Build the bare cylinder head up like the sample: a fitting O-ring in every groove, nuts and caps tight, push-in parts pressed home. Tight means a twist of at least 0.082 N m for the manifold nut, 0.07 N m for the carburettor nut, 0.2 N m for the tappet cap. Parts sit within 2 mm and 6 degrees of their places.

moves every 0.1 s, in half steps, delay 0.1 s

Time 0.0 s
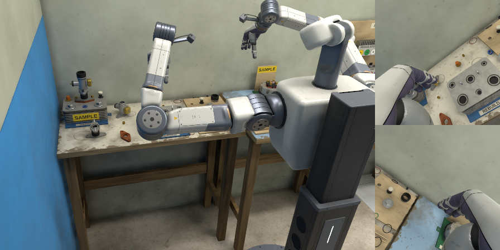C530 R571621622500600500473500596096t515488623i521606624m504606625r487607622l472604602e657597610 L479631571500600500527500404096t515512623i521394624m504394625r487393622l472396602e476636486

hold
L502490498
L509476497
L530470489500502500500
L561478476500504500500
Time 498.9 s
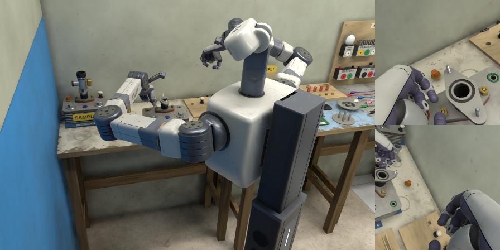C530 R530642621500600501423500563012t517528607i517566608m507544574r490540566l479539559e624628615 L468686612533594506518500402007t518469607i518437608m506457574r490460566l479461560e440647503

hold
R496488501t500497500i500503500 L500486498
R489480504 L499470494
R471492513 L492458474498496502500
R454518522500502500500 L486456451495492505500
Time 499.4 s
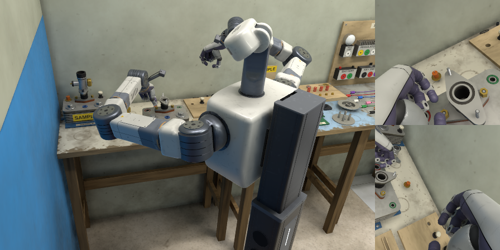C530 R529640621500600501423500563015t517526607i517568608m507544574r490540566l479539559e622627616 L468683611533594506518500402007t518469607i518437608m506457574r490460566l479461560e439646503

R436544528 L478454425495490507500e460462436
R428560530500504500500 L473458408495490507500
R423570533 L471460396495488507500
R423570533 L472462394495488507500
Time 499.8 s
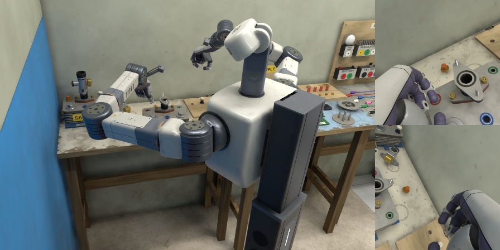C530 R515649627500600500424500565017t517525607i517569608m507544574r490540566l479539559e610630620 L463673595528596506525498403007t518469607i518437608m506457574r490460566l479461560e430638487

R423572535502502502500e443518514 L472464392495488507500
R423572535502504502500 L472464394495488507500
R423572535500504500500 L470464393493488507500e482472406
R423574535500504500500 L470464391493488507500e488468403
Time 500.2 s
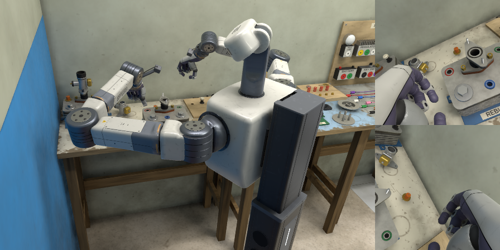C530 R502662634500600500425500566017t517525607i517569608m507544574r490540566l479539559e601633622 L458667576523597505533498406007t518469607i518437608m506457574r490460566l479461560e426634473

R423574535 L470464391495488507500
R423572535502504502500 L470464393495488507500
R423570535 L470462393495488507500
R423572533 L472464394495488507500
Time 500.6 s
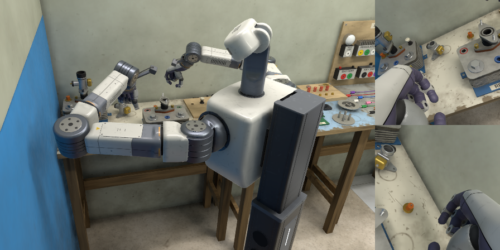C530 R484678642500600500426500568017t517525607i517569608m507544574r490540566l479539559e583640622 L451659551517599504542496409007t518469607i518437608m506457574r490460566l479461560e425628448

R425572534500504500500 L472464392495488507500
R429570533 L470462391497488508500
R440564528502504502500 L470464393497488508500
R456558521 L470464393497488508500
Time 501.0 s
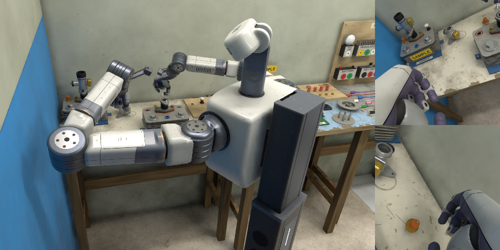C530 R471691648501600499428501569017t517525607i517569608m507544574r490540566l479539559e571645620 L445652532512599503549497413007t518469607i518437608m506457574r490460566l479461560e428627433

R473546514e471516489 L472462394495486507500
R486534508e485510493 L472462394495486507500
R493518503e494504497 L472464394497488508500
L471468398497488508500
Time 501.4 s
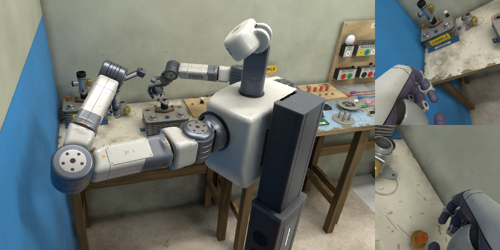C530 R464701651500600500428500570017t517525607i517569608m507544574r490540566l479539559e563649618 L438644508505600502558498419007t518469607i518437608m506457574r490460566l479461560e440627409

R500500500 L475478408497490508500
L481488424497492506500
L487504447499494504500
L491514468500494502500
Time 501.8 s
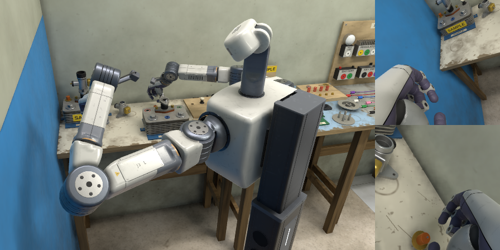C530 R464702651500600500428500570017t517525607i517569608m507544574r490540566l479539559e563649618 L434640490501600501564500423007t518469607i518437608m506457574r490460566l479461560e451630396

L494514487
hold
hold
hold
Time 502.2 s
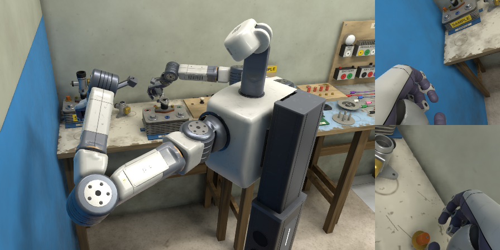C530 R464702651500600500428500570017t517525607i517569608m507544574r490540566l479539559e564649618 L433642488500600501565500424007t518469607i518437608m506457574r490460566l479461560e453631394

hold
Re498492502
Re499478504
Re499466506
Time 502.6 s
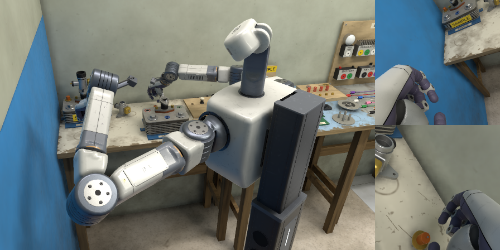C530 R464702651500600500428500570017t517525607i517569608m507544574r490540566l479539559e563649618 L433642488500600501565500424007t518469607i518437608m506457574r490460566l479461560e452631394

Re497462506
Re493460505
hold
hold
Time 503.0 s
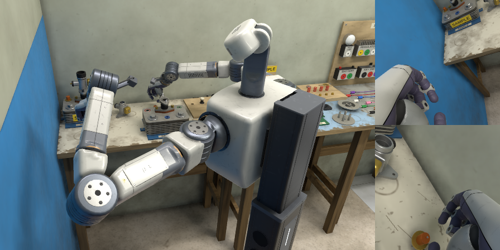C530 R464702651500600500428500570017t517525607i517569608m507544574r490540566l479539559e563642619 L433642488500600501565500424007t518469607i518437608m506457574r490460566l479461560e452631394

hold
hold
R500518500
R500534500
R500544500
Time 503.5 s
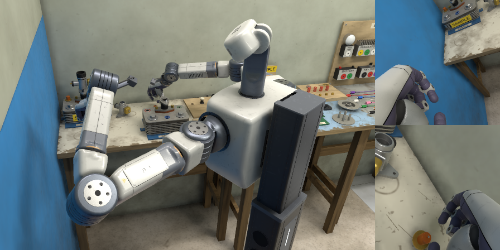C530 R464705651500600500428500570017t517525607i517569608m507544574r490540566l479539559e562642618 L433642488500600501565500424007t518469607i518437608m506457574r490460566l479461560e452631394

R500542500e490514496
R500534500
R500522500
hold
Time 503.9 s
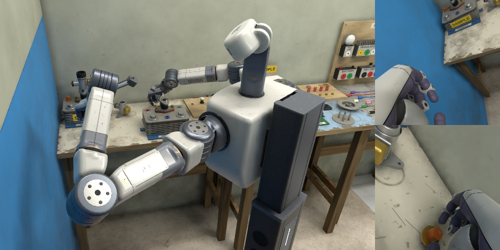C530 R464711651500600500428500570017t517525607i517569608m507544574r490540566l479539559e562644618 L433642488500600501565500424007t518469607i518437608m506457574r490460566l479461560e452631394

hold
hold
Rt500505500i500495500
hold
Ri500495500
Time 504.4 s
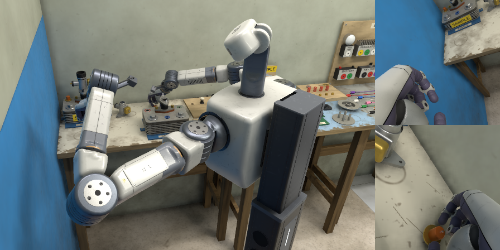C530 R464712651500600500428500570013t517527607i517567608m507544574r490540566l479539559e561645618 L433642488500600501565500424007t518469607i518437608m506457574r490460566l479461560e452631394

Rt500502500i501495500
Ri501495500
Rt500502500i501495500
Rt500503500
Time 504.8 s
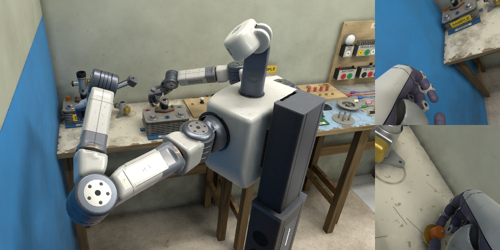C530 R464712651500600500428500570007t517530607i518561608m507544574r490540566l479539559e561645618 L433642488500600501565500424007t518469607i518437608m506457574r490460566l479461560e452631394

Rt500501499i500498499
Rt501503498i501496497m500500498r500500498l500500498
R500502500t501506497i501493496m500500497r500500497l501500497
Rt501506497m500500497
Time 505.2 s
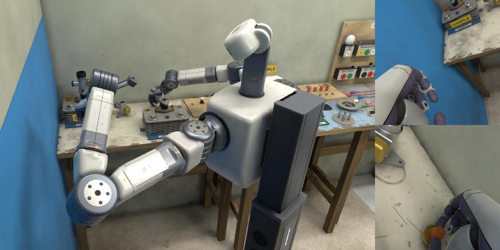C530 R464712651500600500428500570006t518531606i519560608m507544573r490540565l479539558e561645618 L433642488500600501565500424007t518469607i518437608m506457574r490460566l479461560e452631394

Rt500507497i501492497m500500497r500500497l501501497
Rm500500497r500500497
Rm500500497l500500498
Rm500500497r500500497l500500498
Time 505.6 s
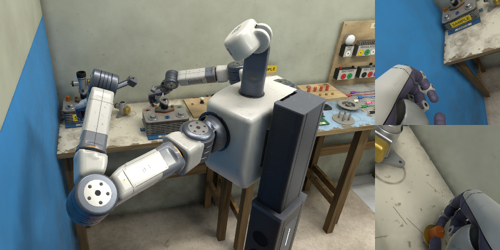C530 R464712651500600500428500570005t518532606i518560608m507544569r491540561l479540555e561645618 L433642488500600501565500424007t518469607i518437608m506457574r490460566l479461560e452631394

hold
R500498500m500500497r499500497l500501498
R500492500
R500484500i502492496m500500497r500501498l500501498
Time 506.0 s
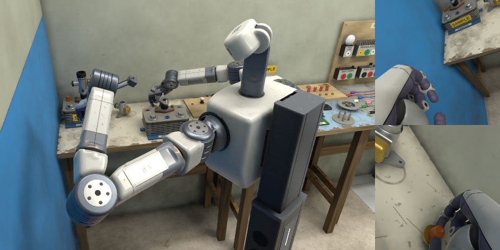C530 R464712651500600500428500570005t517532606i518560609m507544565r490540558l479540553e561645618 L433642488500600501565500424007t518469607i518437608m506457574r490460566l479461560e452631394

R500478500
R500476500
R500474500i501491495m500501499r499501499l500501499
R500478500
